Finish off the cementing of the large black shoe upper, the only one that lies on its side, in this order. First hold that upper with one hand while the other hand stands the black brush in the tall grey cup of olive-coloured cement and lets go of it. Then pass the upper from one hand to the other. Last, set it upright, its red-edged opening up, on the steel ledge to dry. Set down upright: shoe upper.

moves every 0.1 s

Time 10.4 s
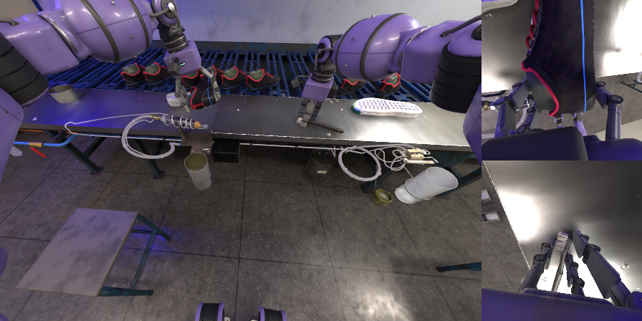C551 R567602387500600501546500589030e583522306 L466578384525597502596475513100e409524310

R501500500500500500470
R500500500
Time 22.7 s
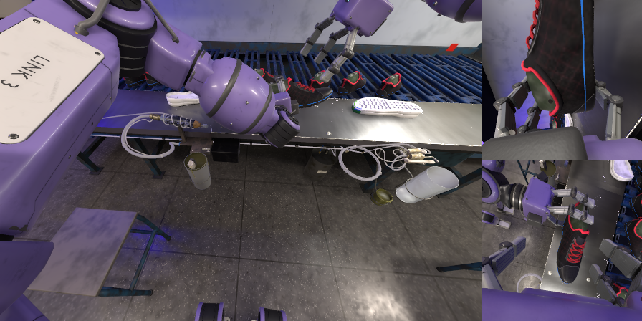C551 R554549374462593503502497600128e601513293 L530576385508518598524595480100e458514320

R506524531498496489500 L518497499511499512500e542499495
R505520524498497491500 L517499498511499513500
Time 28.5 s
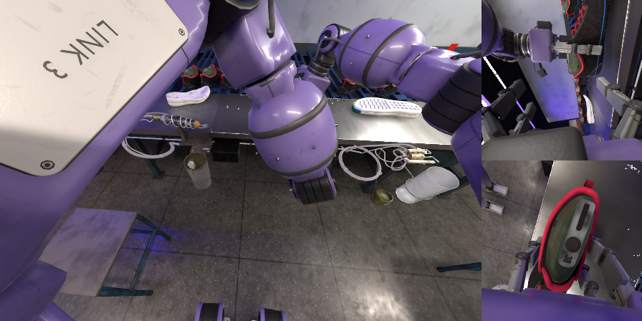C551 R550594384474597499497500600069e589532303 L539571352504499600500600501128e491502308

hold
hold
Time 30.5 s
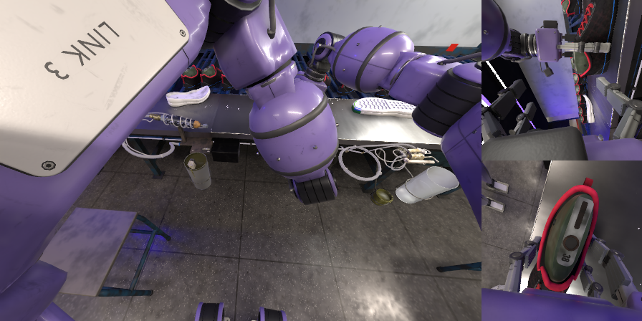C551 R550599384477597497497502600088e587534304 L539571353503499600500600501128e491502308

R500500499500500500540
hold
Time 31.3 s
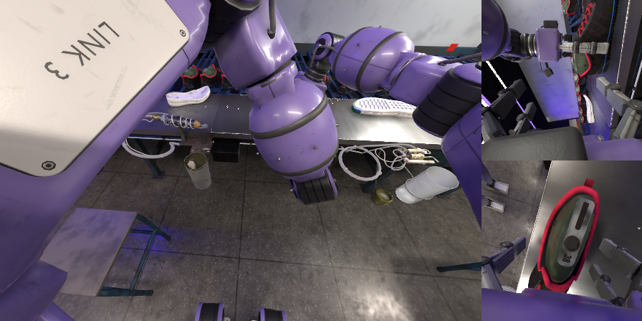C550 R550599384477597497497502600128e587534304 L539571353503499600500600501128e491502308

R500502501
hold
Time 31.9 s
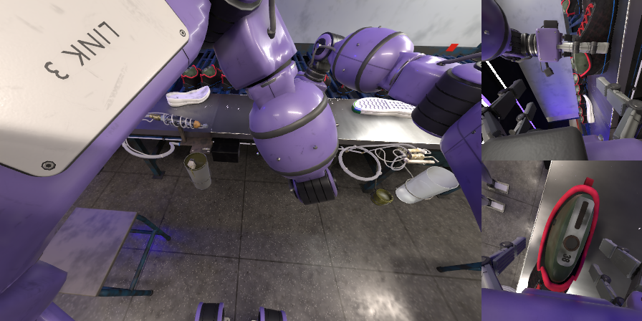C551 R550598384477597497497502600128e587533304 L539571353503499600500600501128e491502308

R509464501
R510460500
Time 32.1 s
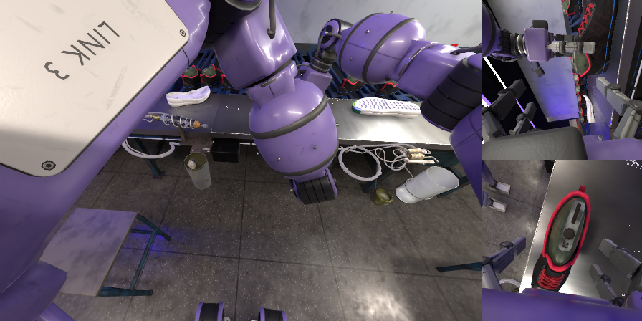C550 R552590384477597498497502600128e588530304 L539571353503499600500600501128e491502308

R510457496
R509459492
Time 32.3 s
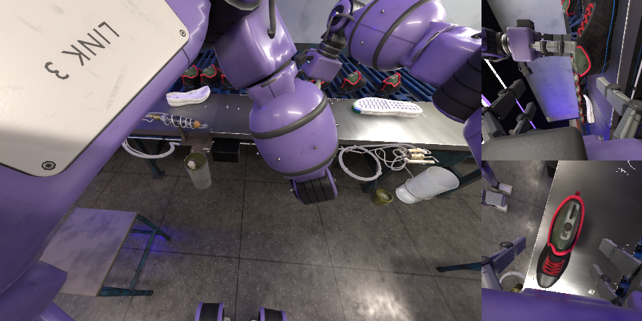C550 R554582384477597498497502600128e589525303 L539571353503499600500600501128e491502308

R508464490
R505472490500500500500
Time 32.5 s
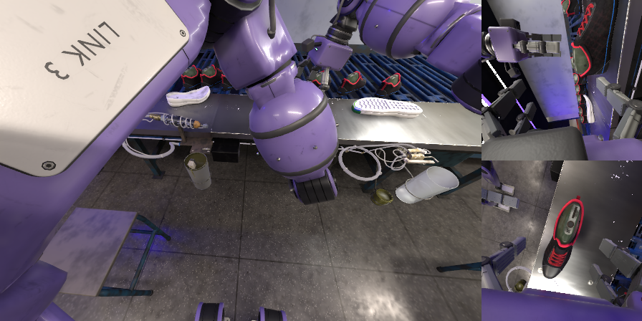C550 R556573382477597498497502600128e591521302 L539571353503499600500600501128e491502308

R503485494
R501496498
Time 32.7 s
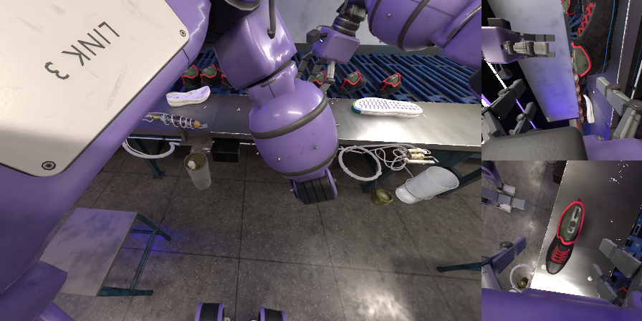C550 R557568380477597498498501600128e593520300 L539571353503499600500600501128e491502308

R500500500
hold
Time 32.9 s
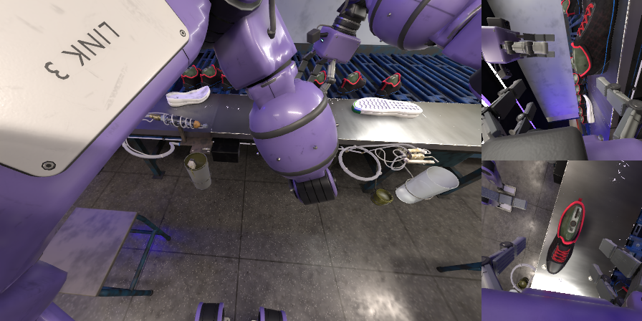C550 R557568380477597498498501600128e593519300 L539571353503499600500600501128e491502308

hold
hold
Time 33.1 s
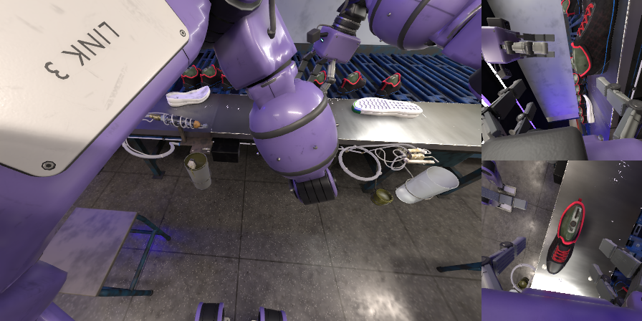C550 R557568380477597498498502600128e593519300 L539571353503499600500600501128e491502308

hold
hold
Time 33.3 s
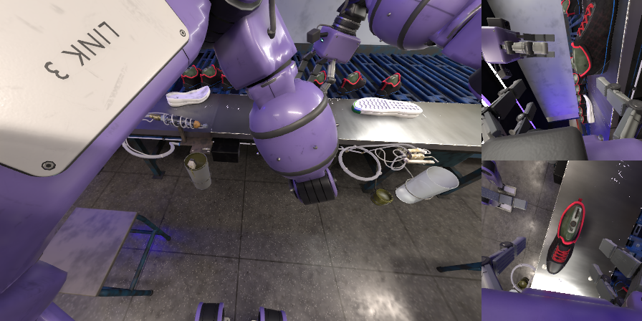C550 R557568380477597498498502600128e593519300 L539571353503499600500600501128e491502308

hold
hold
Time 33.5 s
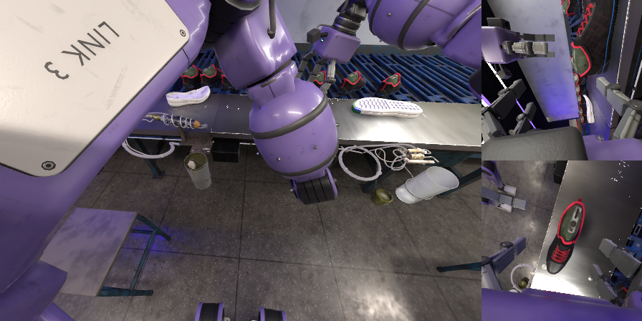C550 R557568380477597498498502600128e593519300 L539571353503499600500600501128e491502308

hold
hold
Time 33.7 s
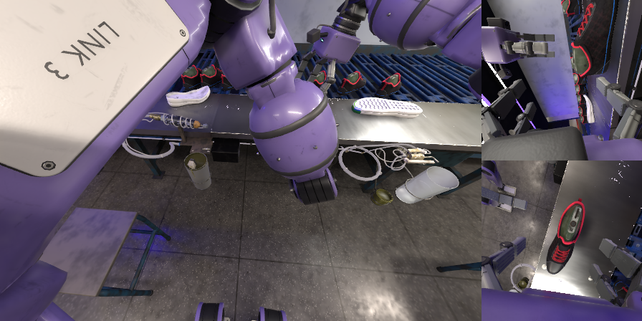C550 R557568380477597498498502600128e593519300 L539571353503499600500600501128e491502308

hold
hold
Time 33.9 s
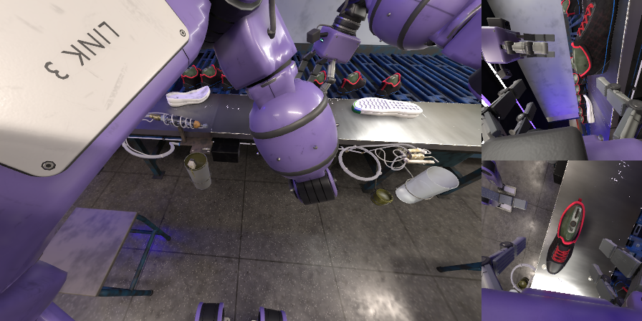C550 R557568380477597498498502600128e593519300 L539571353503499600500600501128e491502308

hold
hold
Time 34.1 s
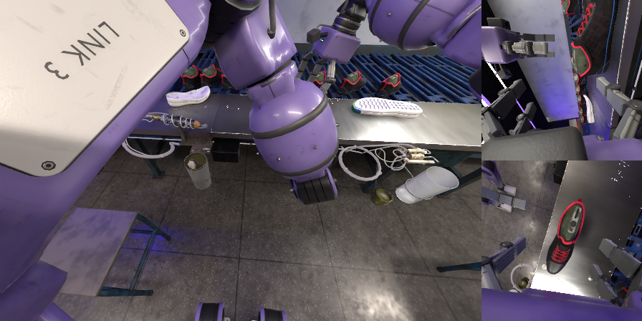C550 R557568380477597498498502600128e593519300 L539571353503499600500600501128e491502308

done
